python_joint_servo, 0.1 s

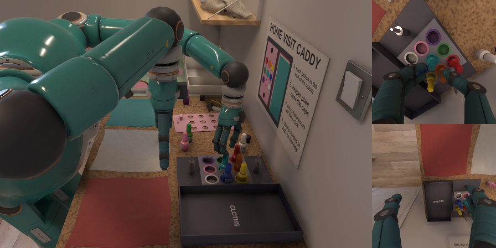R joints 99 91 -55 129 113 -98 -26, 353 -263 1051, 0 0 -100, 0 100 0, 126, tips 0 -75 146, 12 74 147, -12 74 147. L joints 108 20 -82 61 -86 81 108, 547 -62 884, 1 -2 -100, 71 71 -1, 32, tips 0 25 145, 12 -24 146, -12 -24 147. Torso joints 443. Base. Camera 354 -786 1411, 7 85 -52, 100 -7 3
right.servo_j([1.729, 1.592, -0.966, 2.250, 1.979, -1.702, -0.446])
right.gripper.move(0.126)
right.move_thumb(0.000, -0.075, 0.146)
right.move_index(0.012, 0.074, 0.147)
right.move_middle(-0.012, 0.074, 0.147)
left.servo_j([1.883, 0.357, -1.428, 1.067, -1.498, 1.420, 1.882])
left.gripper.move(0.032)
left.move_thumb(0.000, 0.025, 0.145)
left.move_index(0.012, -0.024, 0.146)
left.move_middle(-0.012, -0.024, 0.147)
torso.move(0.443)
base.move(0.000, 0.000, 0.000)

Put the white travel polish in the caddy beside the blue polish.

right.servo_j([1.729, 1.591, -0.966, 2.250, 1.979, -1.702, -0.446])
left.servo_j([1.888, 0.381, -1.420, 1.042, -1.483, 1.442, 1.855])
